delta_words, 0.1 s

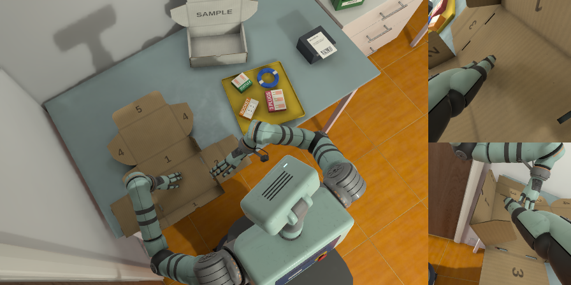R 47 1372 387, 9 94 -33, -98 2 -21, 24, tips 47 87 62, 22 118 85, 4 129 86. L -238 1468 341, -15 98 -10, -78 -18 -60, 25, tips 46 -87 63, 23 -120 81, 4 -129 86. Base. Camera 2256, -2 94 34, 100 2 0

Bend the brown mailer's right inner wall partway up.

R right 23 down 9 away 9 tipaway 3 cw 4 tipleft 6 open 1t501500501i500503496m500500500 L left 4 down 10 near 4 tipnear 3 tipleft 3 close 15t500500500i500499500m504527520 B500500500
